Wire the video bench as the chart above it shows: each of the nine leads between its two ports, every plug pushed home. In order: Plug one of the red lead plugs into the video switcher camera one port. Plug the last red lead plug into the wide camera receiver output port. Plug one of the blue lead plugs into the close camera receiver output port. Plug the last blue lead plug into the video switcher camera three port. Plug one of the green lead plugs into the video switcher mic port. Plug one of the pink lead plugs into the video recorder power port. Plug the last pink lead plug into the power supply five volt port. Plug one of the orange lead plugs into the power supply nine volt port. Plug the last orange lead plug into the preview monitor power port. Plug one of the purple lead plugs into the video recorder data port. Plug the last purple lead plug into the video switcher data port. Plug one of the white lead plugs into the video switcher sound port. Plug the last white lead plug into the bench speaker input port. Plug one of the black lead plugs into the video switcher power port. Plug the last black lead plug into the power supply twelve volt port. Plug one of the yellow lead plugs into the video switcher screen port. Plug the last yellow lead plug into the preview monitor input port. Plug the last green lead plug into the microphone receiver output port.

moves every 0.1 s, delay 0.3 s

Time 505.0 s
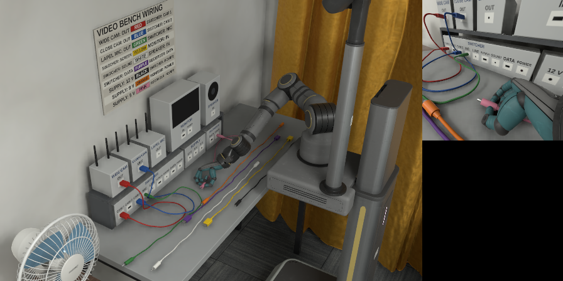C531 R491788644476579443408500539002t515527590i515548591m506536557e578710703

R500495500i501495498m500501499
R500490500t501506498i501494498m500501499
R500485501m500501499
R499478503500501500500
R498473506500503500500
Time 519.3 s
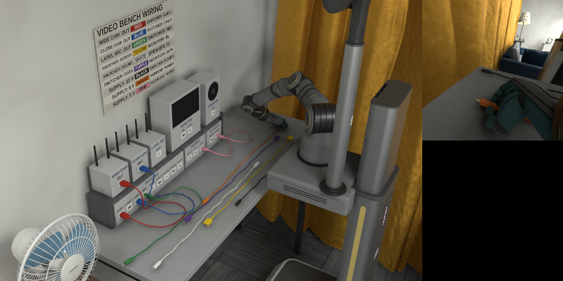C531 R581788762534579551583500445002t515528590i516548592m505536556e587709705

R500495500m500501499
R501489500t501506498i501494497m500501499
R501482502
R503472505500499500500i500494497
R504462509
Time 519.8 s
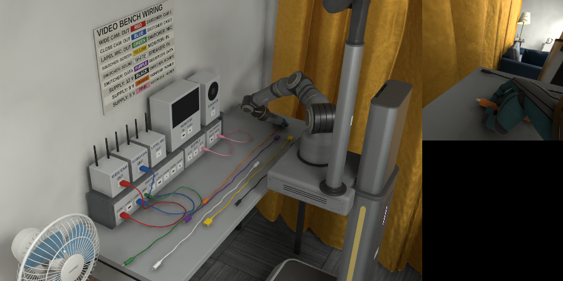C531 R581788762534579551583500445002t515528590i516548592m505537554e587708705

R506452513500497500500e513473498
R508445516500497500500
R509440519500496500500
R509438520500496500500
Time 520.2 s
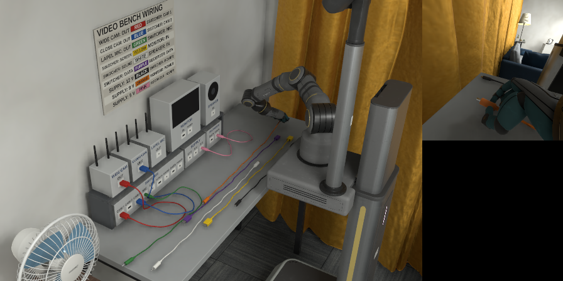C531 R582779763534579552584500446002t515528590i515548592m505538553e589702705

R509438520500496500500
R507440518500495500500
R500449513500494500500
R490461506500492500500
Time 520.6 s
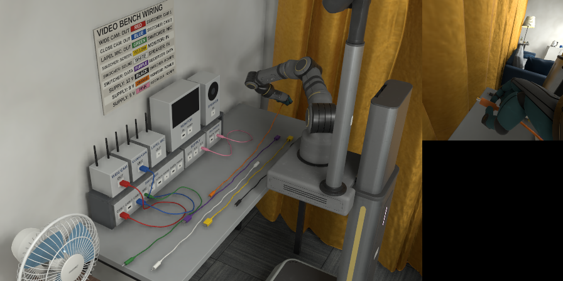C531 R585759770531579553586500449002t515528590i515548592m505538553e593692703

R475478495500489499500
R462493485500486499500
R453506477501484500500
R449513471500483500500t501507497i501493496e492493496
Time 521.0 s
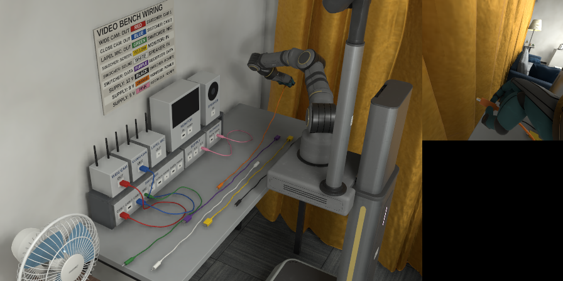C531 R585741775527579555590500456002t515528590i515548592m505538553e594683700

R449516466500482500500t501508496i502492495
R452516461500481500500t501510496i502491495
R458515455500480500500t501511495i502490494
R463515450499479500500t502512494i502489493
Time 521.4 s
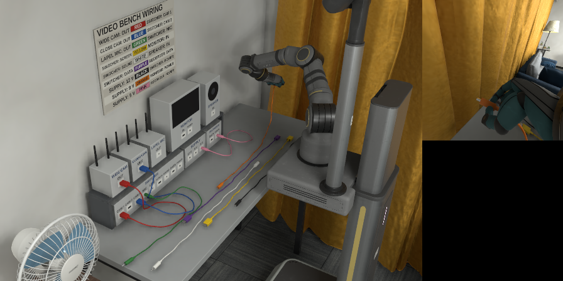C531 R570741768517579560596500473002t515528590i515548592m505538553e592679697

R466515447499479500500i502488493e497488492
R467515446499479500500i502488493e496491493
R467514446499479501500e492494494
R467514446499479500500e488495494
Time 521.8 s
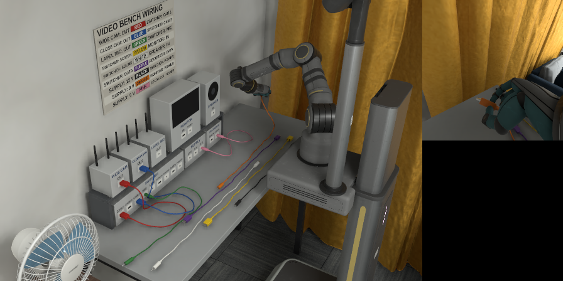C531 R554746753502578562600500497002t515528590i516547591m505538553e589675695

R467514446499478500500e485498495
R467514446500478500500e482501496
R467515446500478500500
R467515447499479500500
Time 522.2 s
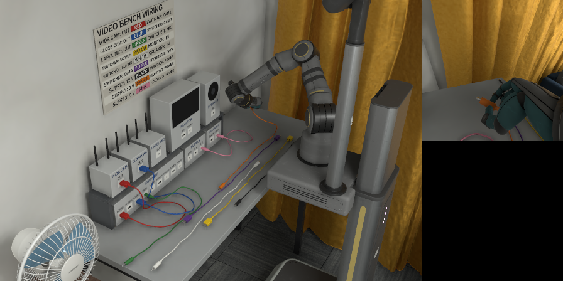C531 R542751734486579560597500523002t515528590i516547591m505538553e587672693

R466516448499479500500
R465517449499479500500e470513496
R464521452500479500500e467518496
R462524455500480500500t501509496i501492495m500500499e464522495
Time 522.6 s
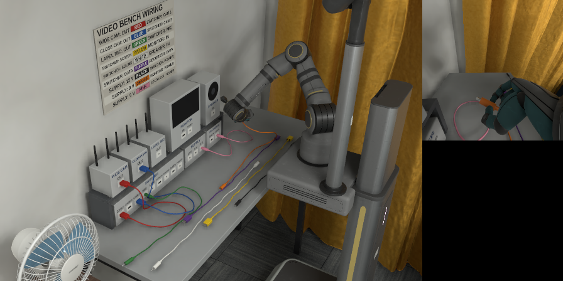C531 R529757715471579555588499548002t515528590i516547591m505538553e579673691

R460527459500481501500t501507497i501493496e462524492
R459529462499482501500t501506498i500494497e464525490
R462530469499484500500t501507497i500492496e468525489
R465529477499486500500t501509496i500491495e472525488
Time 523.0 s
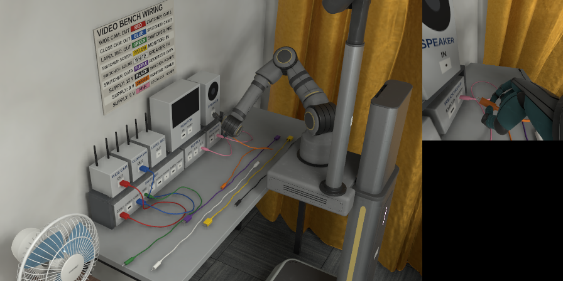C531 R516764697458579545573499568002t515528590i517547592m505538553e567678689

R469526488500490500500t501510495e479524492
R474522498500494500500t501511494i502490494e485520494
R480517505t502513493i503489493
R484512507
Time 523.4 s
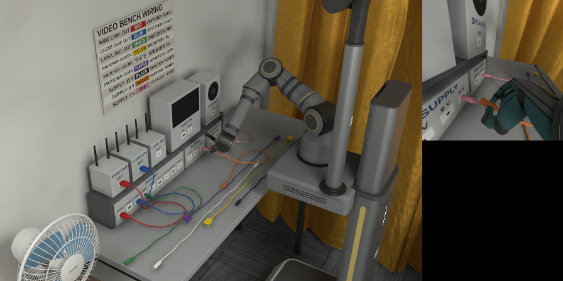C531 R502774685450579536558500581002t515528591i515547592m506538552e555688685

R490507506500499501500t502512494i502488493
R494503505t501508496i502492495
Rt500505498i501495497
hold
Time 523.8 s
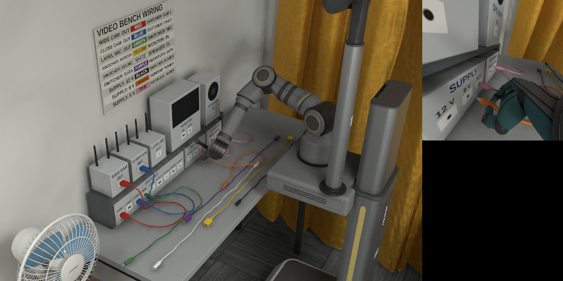C531 R494781685449579533554499584001t516528590i515547591m506538552e550694683

hold
hold
R500497500496500495500
R499496501493500491500
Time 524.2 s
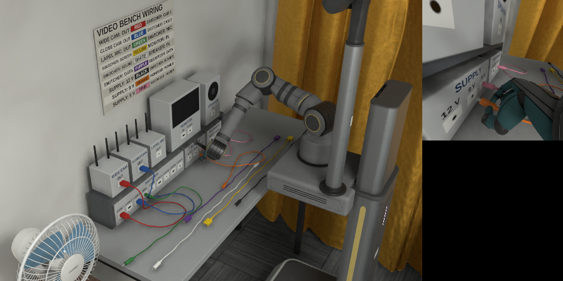C531 R492782686448579533553500585002t515528590i516547592m506538552e550695683

R497495502493500490500
R496497503495500492500
R495498504
R495499504
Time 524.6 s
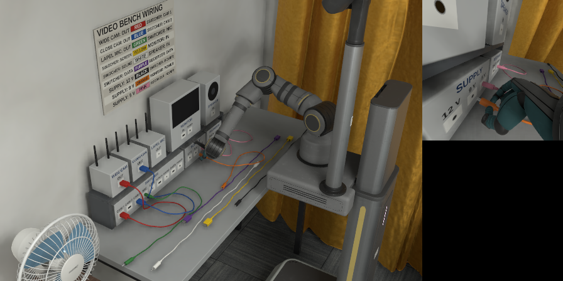C531 R492781686452582530553500585002t515528590i515547591m506538552e551694684

R495499504
R496500504
R497500503
hold
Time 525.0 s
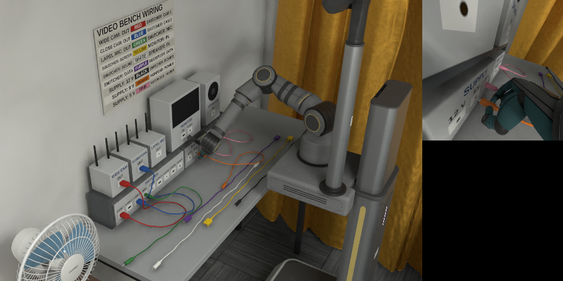C531 R491781687458587526553500585002t515528590i515547591m506538552e551694684

Rt501507497i501493497
Rt502508496i502492496
Rt502509496i502491495
Rt502512494i502488493
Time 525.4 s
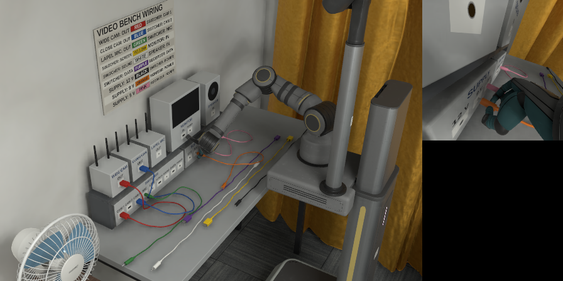C531 R490781688458587526553500585002t515528590i515548591m506538552e551694683

R498499501t502515493i502486491
R497499501501500501500
R496499501501500502500i502485491
R495500502502500502500
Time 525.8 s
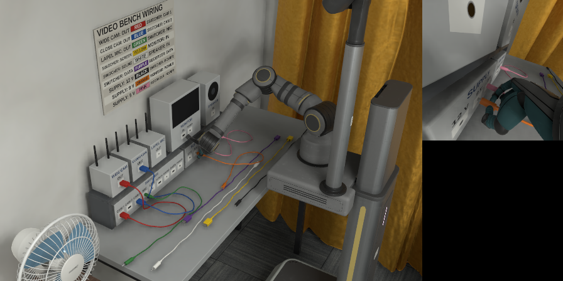C531 R490781688457587527553500585002t515528590i517548592m506538552e551694683

R494500502502500503500
R493499502
R492499503501500502500
R491499504
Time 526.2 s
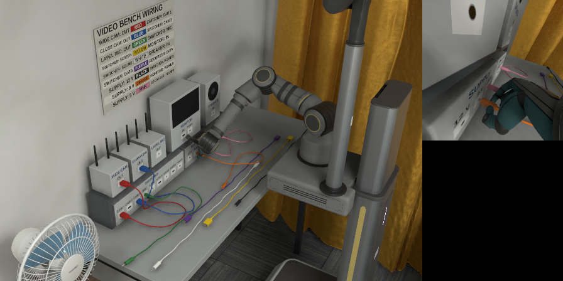C531 R489781688456586528553500585001t515529590i516548592m506538552e550694683

R492500504
R493500503
R494499503500499501500
hold
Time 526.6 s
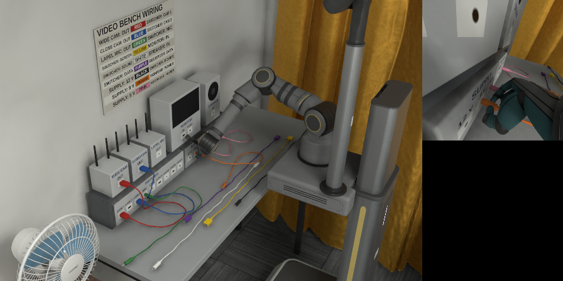C531 R488781688455584529554500584001t514529590i516548592m506538552e550695683

hold
R494500502
Rt504513493i503484489
Rt504512494i503485490
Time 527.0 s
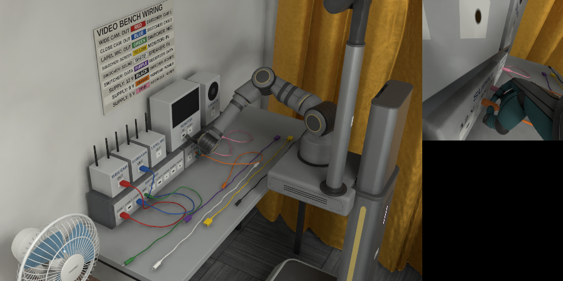C531 R487781689454584529553500584001t514529590i516548592m506538552e550695683

R495500502t504510495i503487491
R496500501t503507497i502490494
R497500500t501502499i501496498
R498500500t500499500i500501500
R500500499t500498500i500501500
R502500498t500499500
R504498497t500499500i501500500
R505495497t500496500i500503500
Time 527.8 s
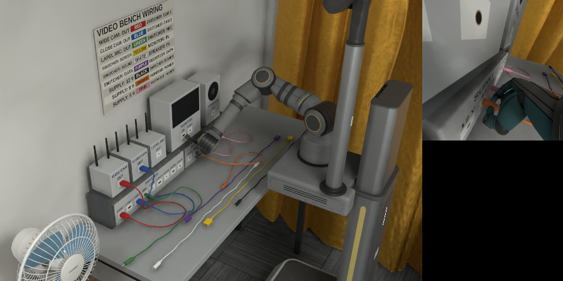C531 R487780689454584529553500585002t514529590i515549592m506538552e550694683

R507489496t500495501i499507499m500499504
R509483495i498507499m500499505e506491503
R511476493500499500500i499503499m500500505
R513471491500498500500m500500505
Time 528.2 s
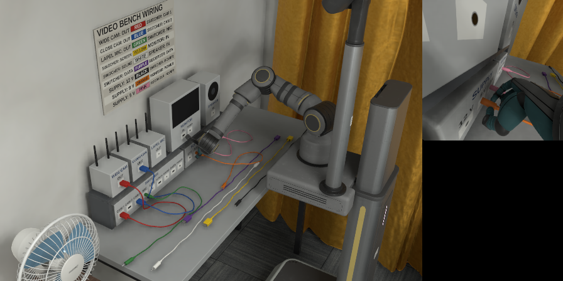C531 R488780688454584529553500585005t514527590i515552593m506538552e550694683

R512463489500494499500i500499500m500500505
R509458488500489499500t501500500
R505458488499484500500
R502463489499481501500e530469503
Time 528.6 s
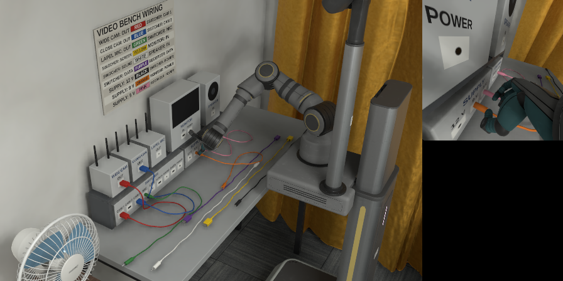C531 R491773685453584528552501585012t514523591i514557591m506537558e553688684

R500474492498479502500m500500501
R499485494498478504500
R498495497498477505500
R498501498498477506500
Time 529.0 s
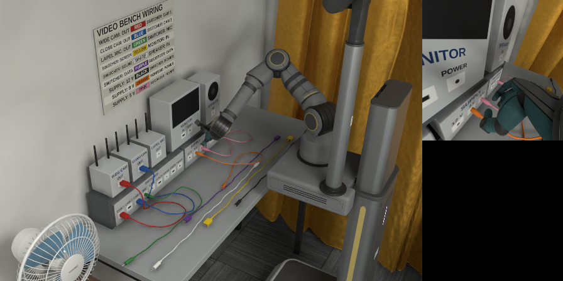C531 R494758681449584519537501593011t514523591i514557591m506537562e562676684

R498504498498477506500
R498505498498478506500e523500511
R498505498498478506500e523503512
R498505499498478506500e523505513
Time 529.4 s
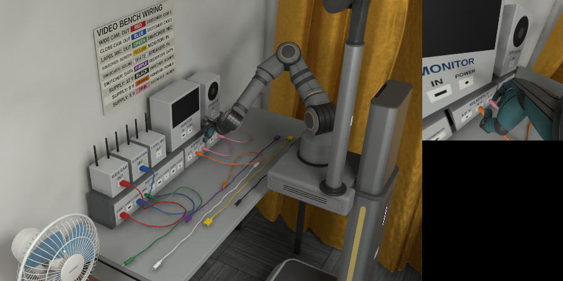C531 R493755678442581503510504599011t515523591i514557591m506537562e571671686

R497504499498477507500e523507513
R497504499498477507500e523510515
R497505499498477507500e523514516
R497505499498477506500e523518516
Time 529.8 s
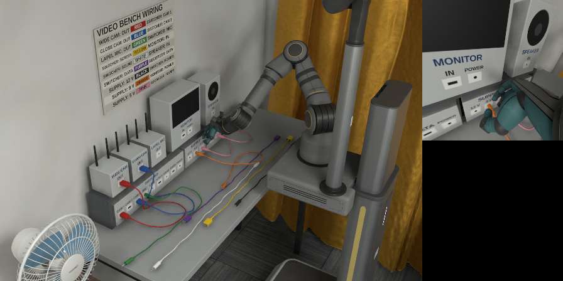C531 R492757677438577485483506598011t515523591i514557591m506537562e579671690

R497505499498478506500
R497504499498478506500
R498505498498478506500
R501506496499478506500
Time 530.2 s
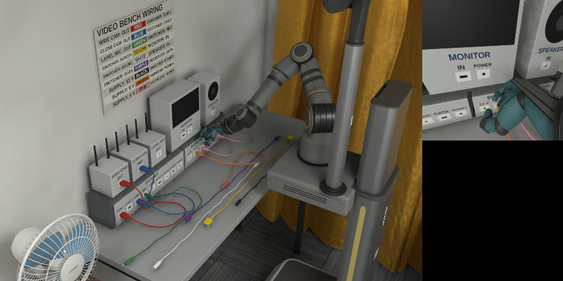C531 R491758675439571466456506590011t515523591i514557591m506537562e587675695

R509509491501478504500
R518512485503478501500
R530516477505479498500
R539520471507479496500
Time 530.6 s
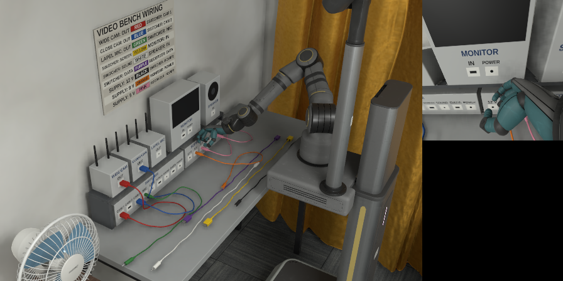C531 R490760674446567449433503574011t515523591i514557591m506537562e594684700

R543522468509481496500
R543523469509482495500
R537522473508485496500
R529521480506488496500
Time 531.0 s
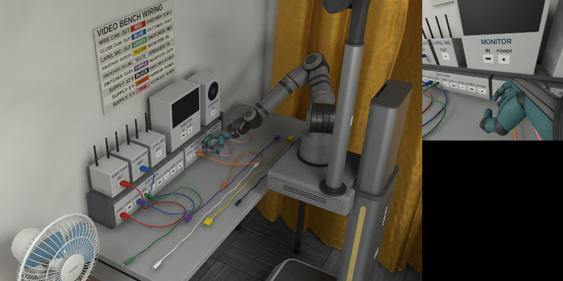C531 R500765666461570440416500555011t515523591i514557591m506537562e601688702

R517517487
R508512494502496498500
R503506498
R501503500
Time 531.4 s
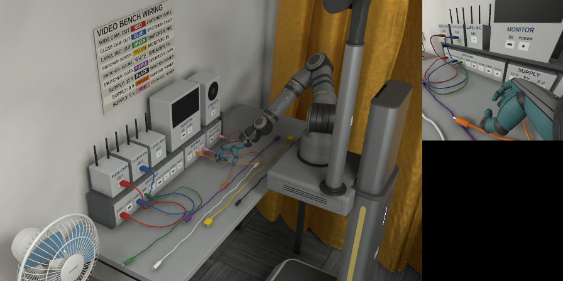C531 R514774657476578442407499538011t515523591i514557591m506537562e604688702

hold
hold
hold
R499503499
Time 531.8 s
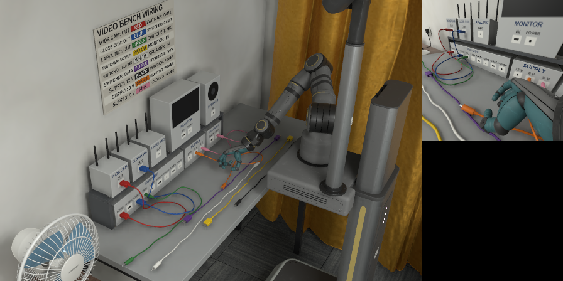C531 R516777655479579442406500535011t515523591i514557591m506537562e603689702

R497507497500501500500
R495514494500502500500
R494519492
R495520493500502500500
R496518494500502500500
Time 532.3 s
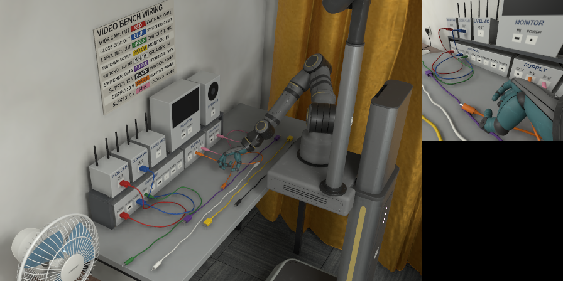C531 R516778654479579442406500535011t515523591i514557591m506537562e602690702

R498515497
R499512499
R500508499
R500505499
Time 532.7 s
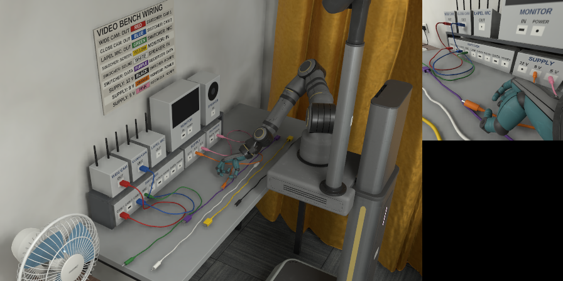C531 R514784652477579443407500537011t515523591i514557591m506537562e597696704

R500503497
R500501495
R500500492
R500500490t500499500
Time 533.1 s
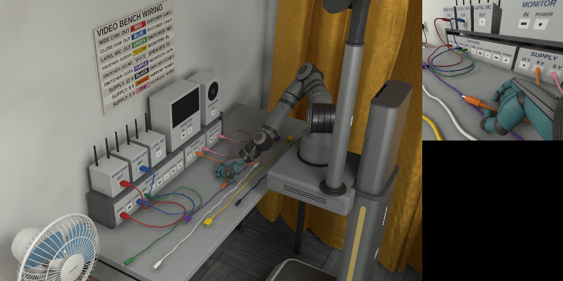C531 R514788651477579443407500538011t515523591i514557591m506537562e596700705

R498500489
R497500488
R496500488
R496501489
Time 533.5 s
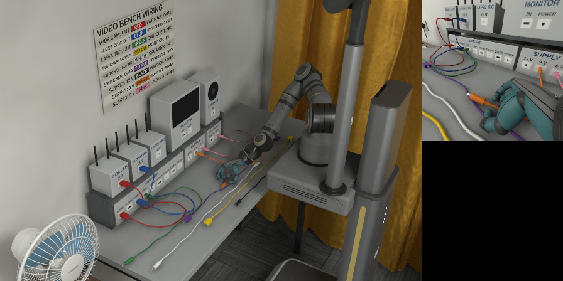C531 R514788649477579443407500538011t515523590i514557591m506537562e594700705

R497501491t499499501
R497501494
hold
R499501498
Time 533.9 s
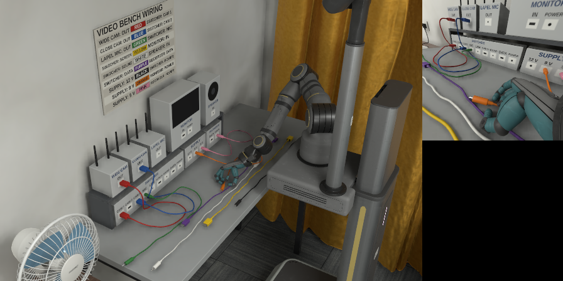C531 R513788645477579443407500538011t515523590i514557591m506537562e590701705

Rt500499501
Rt500502501i500497500
Rt501504500i501495500
hold
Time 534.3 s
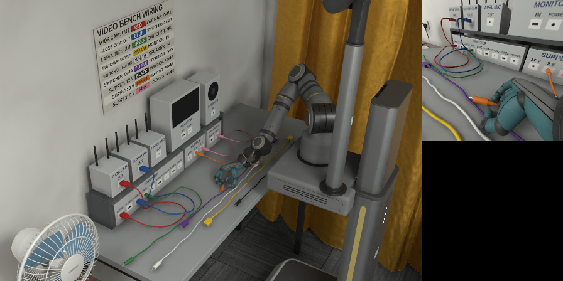C531 R512788644477579443407500538012t514523590i514557591m506537562e588701705

Rt500503500i500495500
Ri500495500
Rt500502500i501495500
Rt500503500i501495500
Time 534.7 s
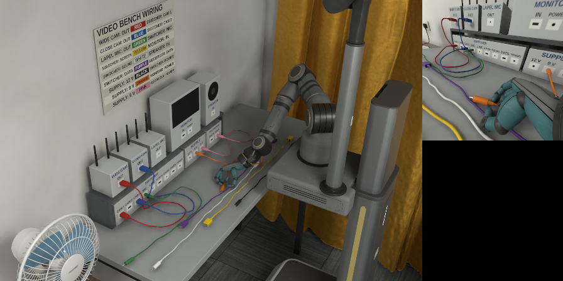C531 R512788643477579443407500538007t515525590i515553592m506537562e588701705

Ri501495500
Rt499504500i500495499
Rt499504500i500495499
Rt499500500i500499500
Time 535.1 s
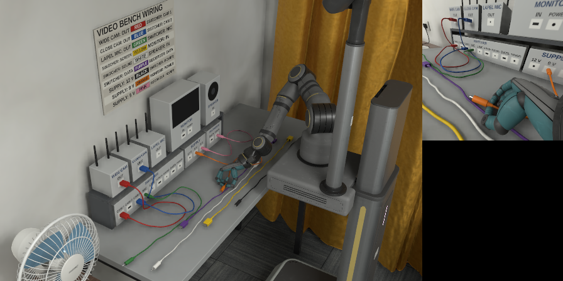C531 R512788643477579443407500538002t515527590i516547592m506537562e588701705

Rt500504498i501496498m500500499
Rt501509496i502492495m500500497
Rt501511495i502491494
Ri502491494m500500497
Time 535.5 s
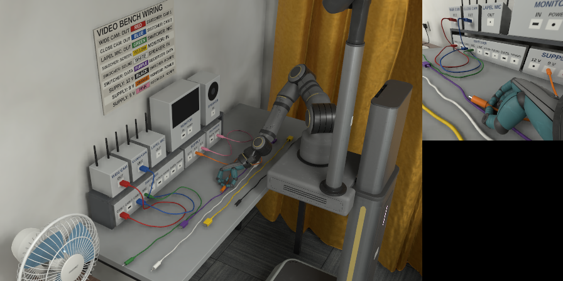C531 R512788643477579443407500538000t515528591i516544592m506537562e588701705

Rm500500497
hold
Rm500500497
hold
hold
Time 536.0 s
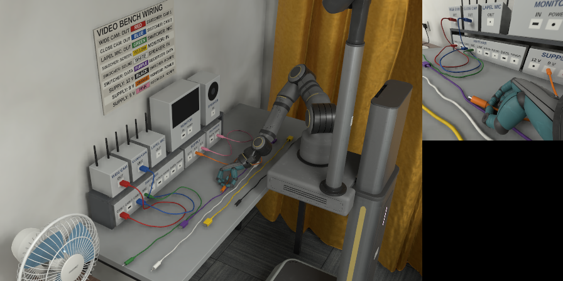C531 R512788643477579443407500538000t515529591i516543592m506537558e588701705

R498500502m500500498
R497499504
R494499508
R493499511m500501498
R491500514
R490500515
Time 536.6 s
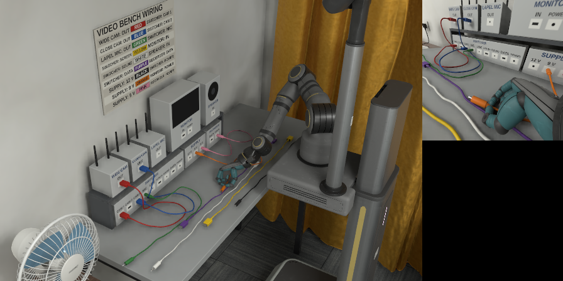C531 R512788644477579443407500538000t515529591i516543592m506537554e588701705

R491500514t500508496i501494495m500500502
R493500512t500505498i500500498m500500505
R495499508t500496500i499510500m499499508
R497497504t499501500i499505500
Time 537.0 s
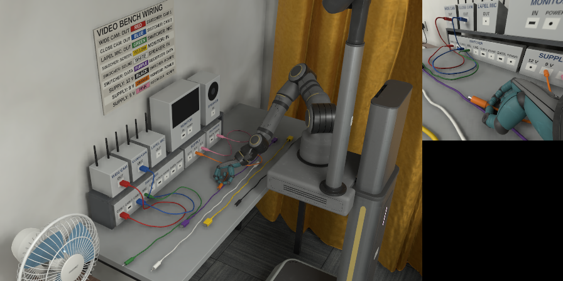C531 R509788648477579443407500538000t515529591i516543592m506538553e589700704

R499490502t499494500i499510500m500500504
R501483502t499494500i499507500
R504477506500498500500m500500502
R507475510500497500500
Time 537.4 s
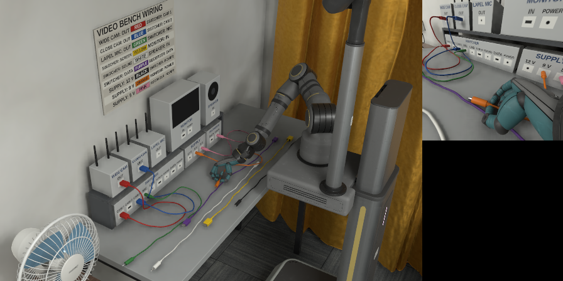C531 R507788651477579443407500538002t515528590i515549591m505537560e589700704

R508478512499496500500
R508484511499496500500
R505491508
hold
